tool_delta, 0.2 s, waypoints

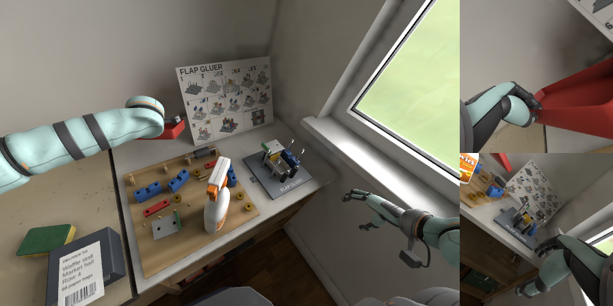R 390 440 188, -5 98 17, -28 -18 94, 64, tips 13 1 105, 18 78 105, 4 77 105. L -248 392 402, -18 97 18, 69 25 -68, 0, tips 0 -42 100, 17 -37 102, 5 -48 107. Base. Head -22 36. Camera 1259, 7 76 65, 100 -9 0

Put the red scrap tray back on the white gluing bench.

R500500500499500500501t500500500i500500500m500499500 L507497515500497490500t514490497i499503498m500511495 B500500500 E501500
